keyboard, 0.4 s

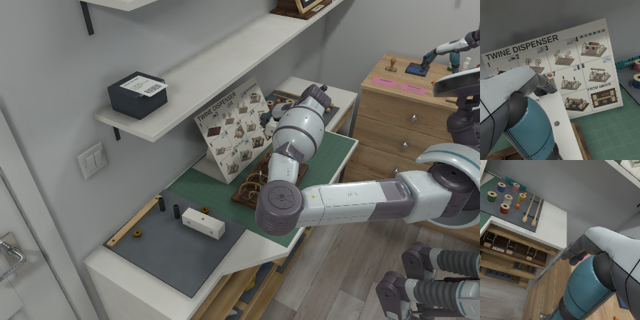R 857 744 1510, 0 100 0, -69 0 72, 119, tips 21 -14 152, 30 130 154, 6 130 155. L 171 836 1230, 10 96 28, 89 4 -45, 119, tips 22 26 145, 31 -140 147, 7 -140 149. Base. Camera 1034, 0 63 78, 100 1 0

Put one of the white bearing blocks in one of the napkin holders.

L> f3
